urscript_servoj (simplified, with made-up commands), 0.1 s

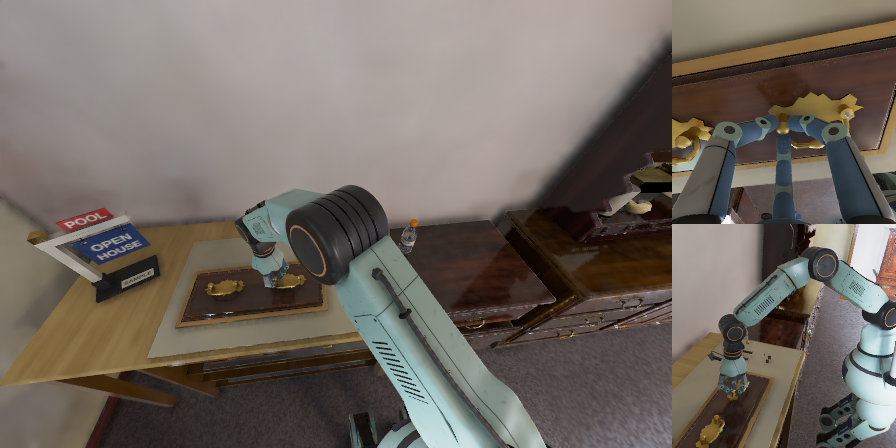R joints -37 47 77 -6 50 169, 462 365 60, 0 0 -100, -62 -78 0, 13, tips 0 -16 147, 12 7 146, -13 7 146. Torso joints 273. Base. Camera 53 202 724, 69 -7 -72, -10 -99 0
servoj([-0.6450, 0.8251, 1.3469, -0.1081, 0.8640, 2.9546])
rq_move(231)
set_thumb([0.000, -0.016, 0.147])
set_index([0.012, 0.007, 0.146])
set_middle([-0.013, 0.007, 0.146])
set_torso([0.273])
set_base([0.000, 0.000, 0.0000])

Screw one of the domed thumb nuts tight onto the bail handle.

servoj([-0.6479, 0.8233, 1.3462, -0.1094, 0.8673, 2.7807])
rq_move(227)
set_thumb([0.000, -0.018, 0.147])
set_index([0.013, 0.008, 0.146])
set_middle([-0.015, 0.008, 0.146])
set_base([0.000, 0.000, 0.0001])
